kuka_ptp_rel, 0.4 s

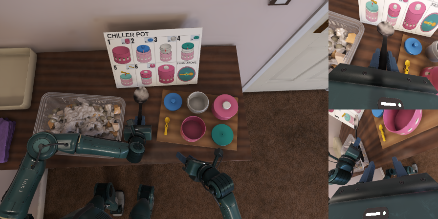R joints 137 111 -124 131 -78 72 38, 349 -324 1042, 42 49 -77, -11 -81 -58, 50. L joints 96 -12 -110 84 -131 83 111, 507 -122 970, 75 7 -65, 8 -100 -1, 20. Torso joints 412. Base. Camera 306 -248 1904, 26 2 -97, 7 -100 0

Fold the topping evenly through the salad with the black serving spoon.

R: PTP_REL {A1 -3.62, A2 -2.95, A3 -0.13, A4 3.38, A5 -2.09, A6 -5.33, A7 4.49}
L: PTP_REL {A1 2.34, A2 1.00, A3 2.25, A4 1.34, A5 1.89, A6 1.22, A7 -1.51}
L: GRIP(15.7)
SET_torso({t1 1.0})
